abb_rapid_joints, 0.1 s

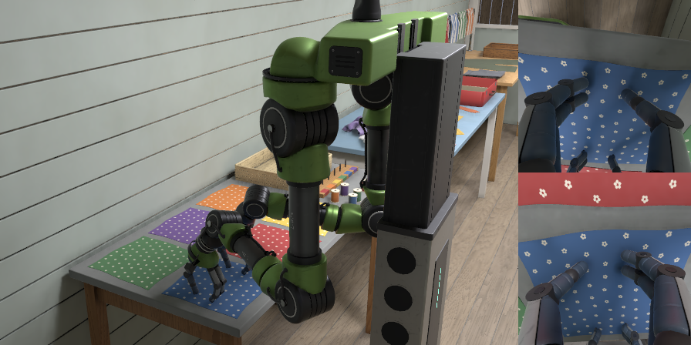R joints -25 -12 113 -18 -66 -153, 427 -92 21, 0 0 -100, -100 1 0, 44, tips 0 -31 146, 12 30 146, -12 30 146. L joints -27 -10 113 -18 -67 -151, 428 78 22, 0 0 -100, 100 -1 0, 44, tips 0 31 145, 12 -30 147, -12 -30 147. Torso joints 645. Base. Camera -402 1235 897, 46 -82 -35, -87 -49 -1
T_ROB_R: MoveAbsJ [-25.1,-11.5,113.4,-17.5,-65.9,-152.7], vmax, fine, tool0;
T_ROB_R: g_MoveTo 44.2;
T_ROB_R: Set_thumb [0.0,-31.4,145.6];
T_ROB_R: Set_index [11.5,30.0,146.4];
T_ROB_R: Set_middle [-11.5,30.0,146.4];
T_ROB_L: MoveAbsJ [-27.2,-10.5,112.5,-18.5,-66.5,-151.3], vmax, fine, tool0;
T_ROB_L: g_MoveTo 44.4;
T_ROB_L: Set_thumb [0.0,31.4,145.4];
T_ROB_L: Set_index [11.5,-30.1,146.8];
T_ROB_L: Set_middle [-11.5,-30.1,146.8];
Set_torso [644.5];
Set_base [0.0,0.0,0.0];

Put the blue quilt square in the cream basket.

T_ROB_R: MoveAbsJ [-25.1,-11.6,112.3,-17.8,-64.7,-152.2], vmax, fine, tool0;
T_ROB_R: g_MoveTo 44.6;
T_ROB_R: Set_thumb [0.0,-31.6,145.6];
T_ROB_R: Set_index [11.5,31.0,146.6];
T_ROB_R: Set_middle [-11.5,31.0,146.6];
T_ROB_L: MoveAbsJ [-27.1,-10.6,111.4,-18.7,-65.1,-150.8], vmax, fine, tool0;
T_ROB_L: g_MoveTo 44.6;
T_ROB_L: Set_thumb [0.0,31.7,146.0];
T_ROB_L: Set_index [11.5,-30.4,146.8];
T_ROB_L: Set_middle [-11.5,-30.4,146.8];
Set_base [0.0,0.2,0.0];
